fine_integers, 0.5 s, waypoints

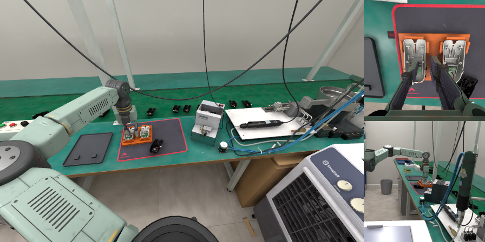R 750 187 6, 0 1 -100, 7 -100 -1, 27. Base. Camera 240 -10 508, 75 -9 -66, -12 -99 0
74989,18676,597,-31332,-1137,38,2702,0,0,0

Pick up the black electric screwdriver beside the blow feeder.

74927,18673,4023,-31365,-1122,25,2700,6,23,1
